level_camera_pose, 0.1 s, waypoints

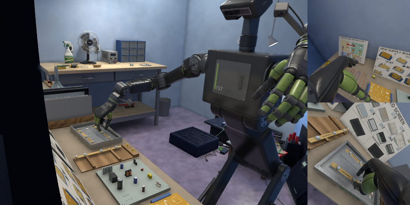R -235 477 1091, -9 99 11, -76 0 -65, 9, tips 15 30 124, 16 64 125, 6 44 74, -10 41 66, -21 39 59. L 228 125 454, -53 84 14, 24 -1 97, 96, tips 15 12 123, 21 -106 124, 4 -106 125, -13 -107 122, -28 -104 102. Base. Camera 513, 1 29 96, 100 -5 0
R441619523491599511424500435009t500500500i500500500m500500500r500500500l500500500 L557531363447584514524499597096t500500500i500500500m500500500r500500500l500500500 B500500500

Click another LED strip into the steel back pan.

R441619523493599508424500435009t500502500i500498500 L557531363447583514525499597096
